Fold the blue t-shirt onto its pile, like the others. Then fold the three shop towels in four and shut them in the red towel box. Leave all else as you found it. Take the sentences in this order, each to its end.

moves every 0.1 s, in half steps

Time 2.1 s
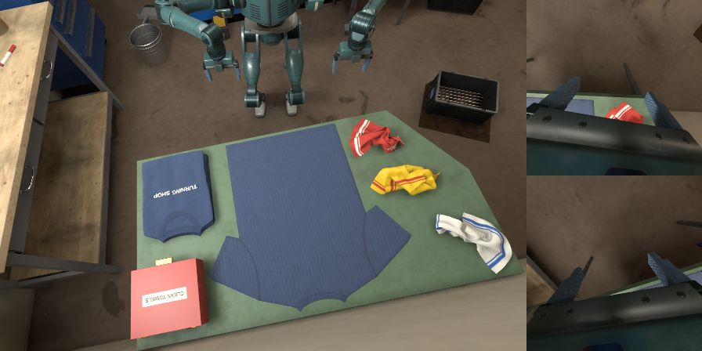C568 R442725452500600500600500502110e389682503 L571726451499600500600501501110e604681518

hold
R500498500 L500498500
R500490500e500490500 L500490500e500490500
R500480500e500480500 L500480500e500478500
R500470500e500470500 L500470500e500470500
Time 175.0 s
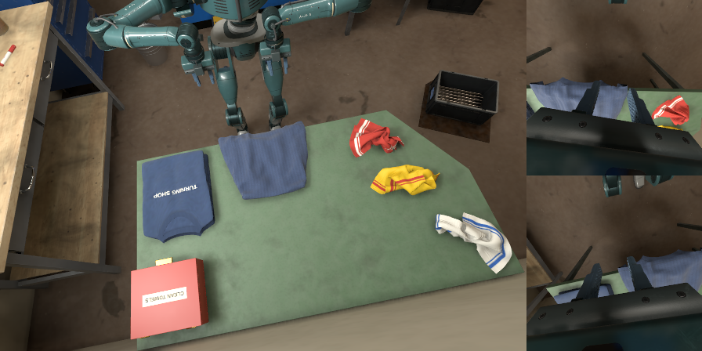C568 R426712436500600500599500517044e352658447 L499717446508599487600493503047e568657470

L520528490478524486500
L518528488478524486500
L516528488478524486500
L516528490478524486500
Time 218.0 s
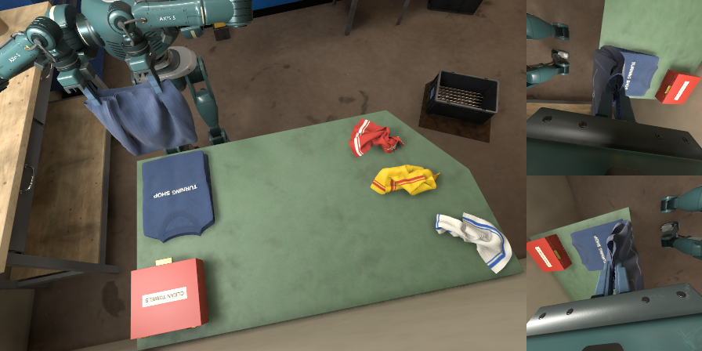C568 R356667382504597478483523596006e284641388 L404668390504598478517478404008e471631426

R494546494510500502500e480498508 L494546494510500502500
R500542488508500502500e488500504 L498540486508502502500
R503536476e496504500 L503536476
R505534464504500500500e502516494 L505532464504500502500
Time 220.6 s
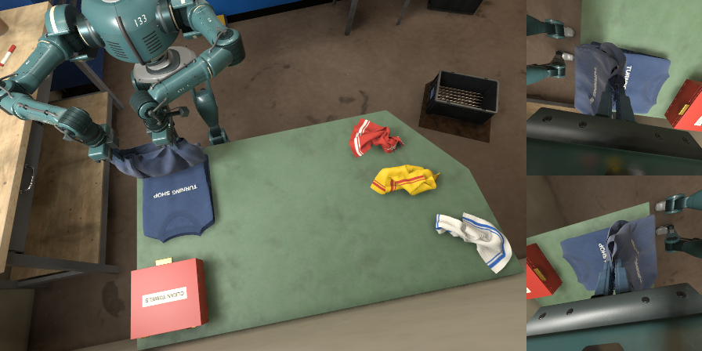C568 R361702350501600496483504598006e292656382 L409703358501600496517496401008e462650412

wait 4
R500498502 L500500502
R498498508 L498500506 B503500500
R496500514 L498500512 B506500500
R496502516 L498500516 B509500500
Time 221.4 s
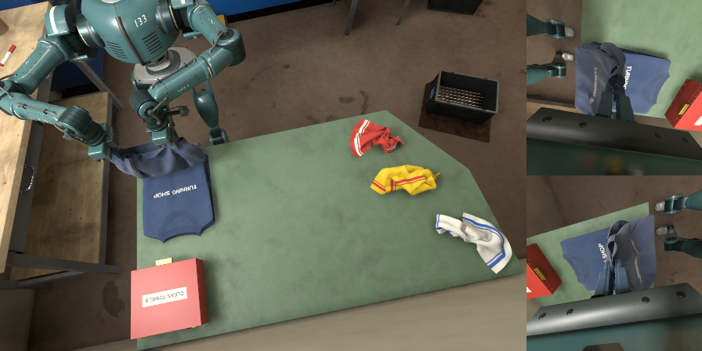C568 R361701350501600496483504598006e291656381 L409703359501600496517496402008e463650411

R496500520 L496500522 B511500500
R497498524e488492504 L495500526 B513500500
R497500526 L495500526 B514500500
R497500524 L497500524 B513500500
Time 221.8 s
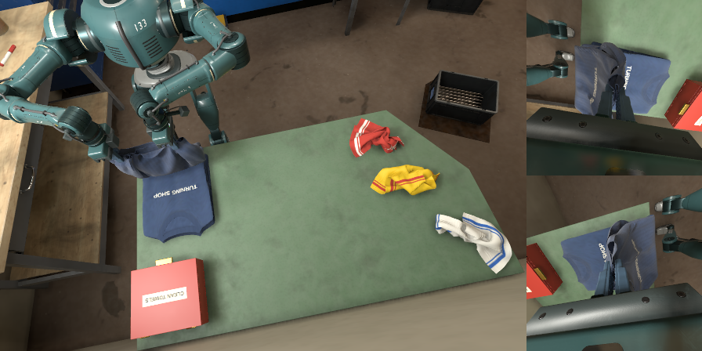C568 R361702350501600496483504598006e290655376 L409703358501600496517496402008e467650407

R496500522 L496500522 B512500500
R496498520 L496500520 B510500500
R498500514 L498500512 B507500499
R498500506 L498500506
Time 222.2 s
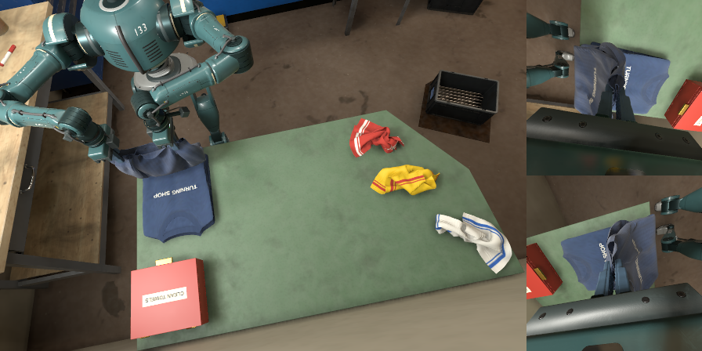C568 R361702349501600496483504598006e289655372 L409703358501600496517496401008e469650404

L498498504502500500500
R500498504 L498498504 B501500501
R500500506 L500500504
R500500504 L500502504 B503500500
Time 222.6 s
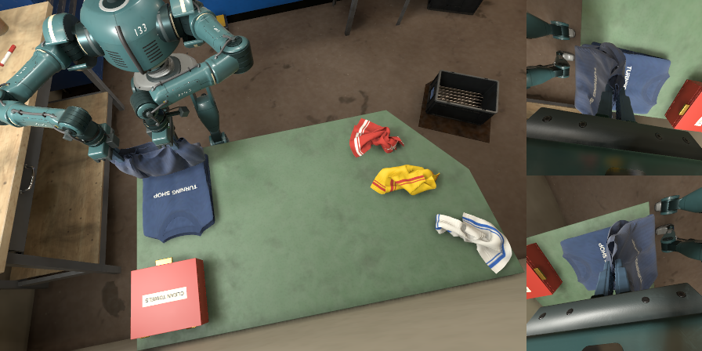C568 R361702350501600496483504598006e289655372 L409703358501600497517497401008e469650404

R498500506 L498500508 B504500499
R498500508 L498500510 B505500500
R498500510 L498500510 B505500500
R498500512 L498500512 B506500500
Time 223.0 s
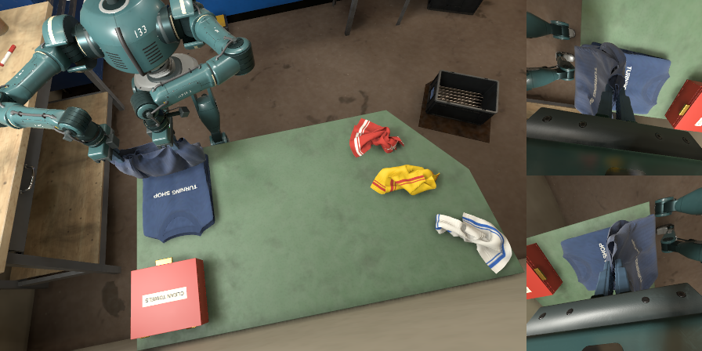C568 R361702350501600496483504599006e288655370 L409703358501600497517497401008e470650402

R496500514 L498500514 B507500500
R496500514 L498500514 B508500500
R498500516 L496500516 B508500500
R498498518 L496500518 B509500500
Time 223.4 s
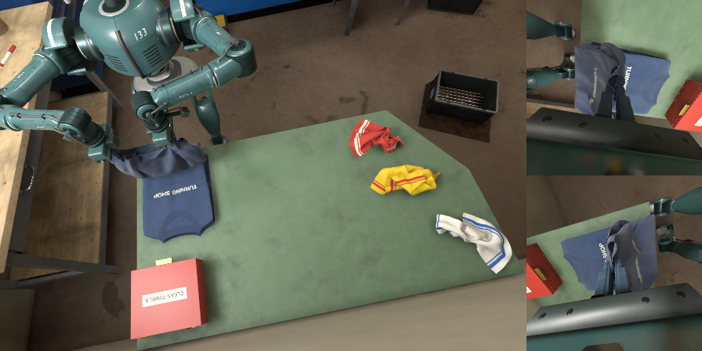C568 R361702350501600496483504599006e288655368 L409703358501600497517497401008e472650400

R496498518 L496500518 B509500500
R496500518 L496500518e506492506 B510500500
R496500520 L496500518 B510500500
R496500520 L496500520 B510500500
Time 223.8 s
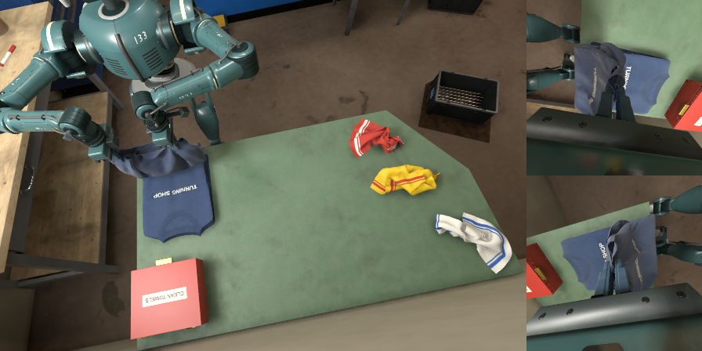C568 R361702350501600496483504599006e287655364 L409703358501600496517496401008e473649396

R496500520 L496500522 B510500499
R496500520 L496500522 B511500499
R496500520 L496500520 B511500500
R496500520 L496500518 B510500500
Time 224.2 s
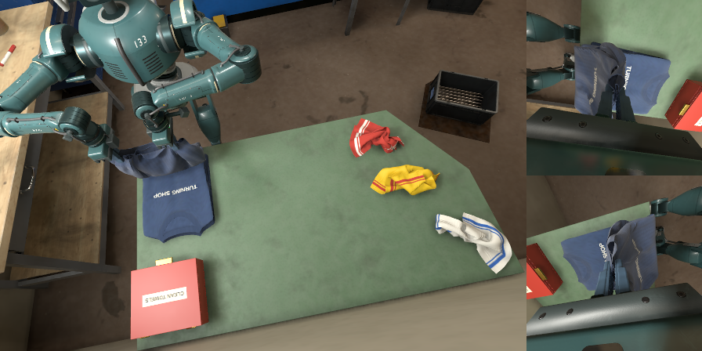C568 R361702349501600496483504599006e286655360 L408703358501600497517497401008e475649392

R496498520 L496500520 B510500500
R496498520 L496500520 B510500500
R496500518e492490504 L498500520 B510500500
R496500518e492490504 L498500518 B510500500
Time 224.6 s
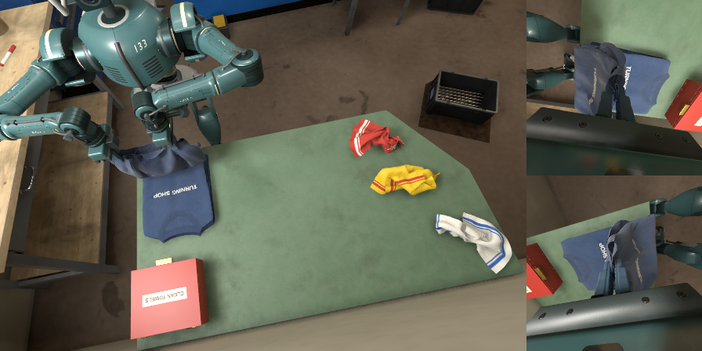C568 R361702349501600496483504599006e286654356 L409703358501600497516497401008e477649389

R496498518e496498502 L496500518 B509500500
R498500518 L496500516 B509500500
R498500516 L496500516 B508500500
R498500514 L498500514 B507500500
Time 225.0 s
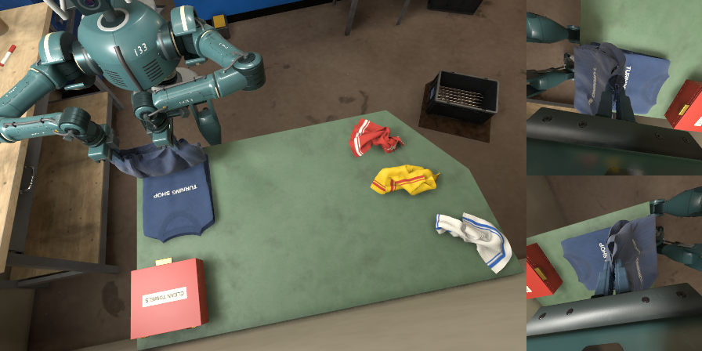C568 R361702349500600496483504599006e286654353 L408703358501600497516497401008e478648386

R496500512 L498500514 B506500500
R498500512 L496500512 B506500500
R498500510 L498500510 B505500500
R500500508 L498500508 B504500500
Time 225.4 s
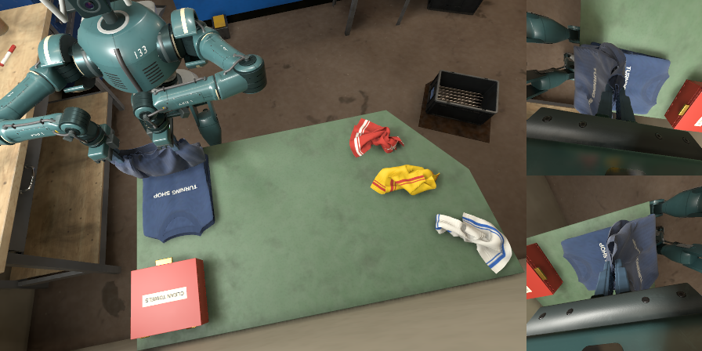C568 R361702349500600496483504599006e286654350 L408703358501600497517497401008e479648383

R500498508 L498498506 B504500500
R498498506 L498498506
R498500502 B502500500
hold
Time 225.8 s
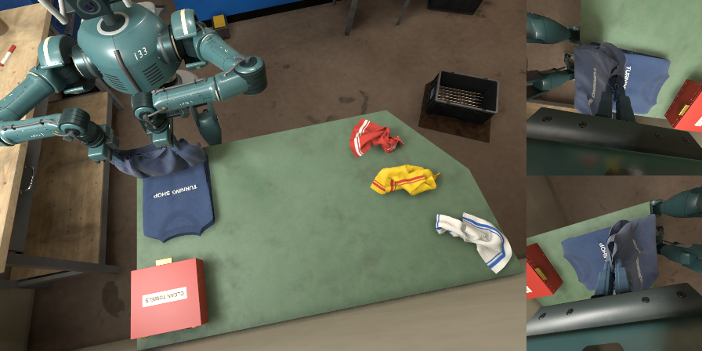C568 R361702349500600496483504599006e286654349 L408703358501600497516497401008e479648382

hold
hold
hold
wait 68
R502506494502500500500 L502506494502500500500
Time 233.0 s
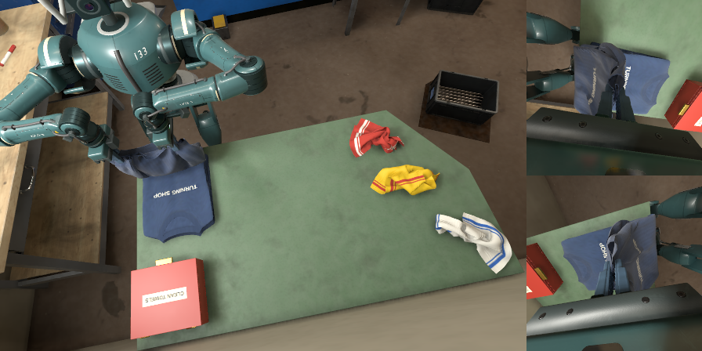C568 R361702349500600496483504599006e286654349 L408703357501600497516497401008e479648382

R502516486504500500500 L504514486504500500500
R503526476506500502500 L503524476508500502500
R505532468508500502500 L505532468510500502500
R507534466510500502500 L507534466510500502500
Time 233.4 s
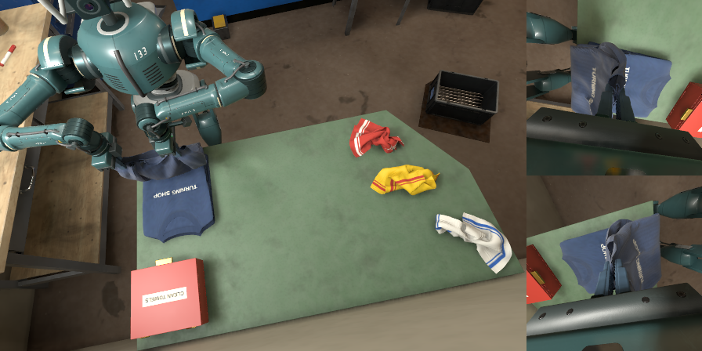C568 R362707344500600501483499599006e287657348 L410708353500600502517502401008e478652380

R507534464510500502500 L507534466510500502500
R507534466508500502500 L507534466508500502500
R505534466508500502500 L507534466508500502500
R505534466510500502500 L505532466510500502500
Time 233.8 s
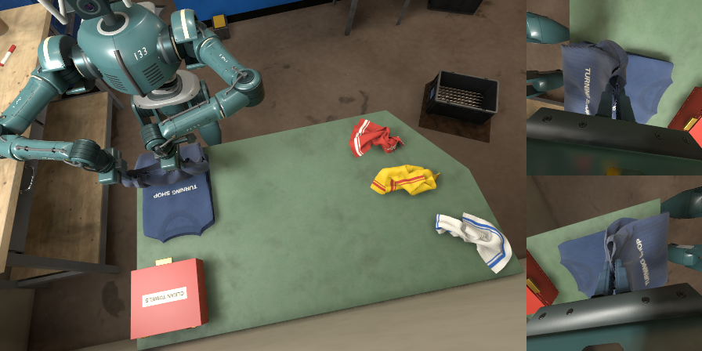C568 R363713337498600507483493598006e291661346 L411715346499600507517508402008e476657378

R507534466510500502500 L505532464510500502500
R507534466508500502500 L507532464510500502500
R507534466508500502500 L507532464508500502500
R505534464510502502500 L507532466508500502500
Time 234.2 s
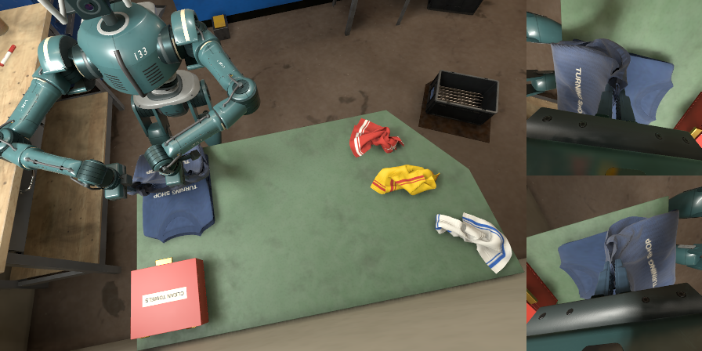C568 R365722329497599515483484597006e296666345 L413723337498599516517516403008e472662375

R505532464510502502500 L507532464508500502500e476512485
R507532466508500502500 L507530464508500502500
R507532466506500500500e532512493 L505528464508500502500
R507532464506500500500e532512495 L505532464508500502500
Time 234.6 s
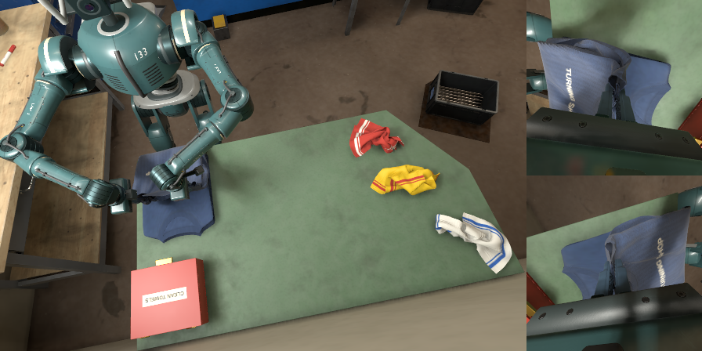C568 R366728322496598521484478596006e302670343 L414729330497598521516521404008e467665371

R505532464506500502500e536512495 L507532462508500502500
R505532464508500502500 L507530462506500502500
R507532462508500502500 L505530462506500502500
R507532464506500502500 L505530462506500502500
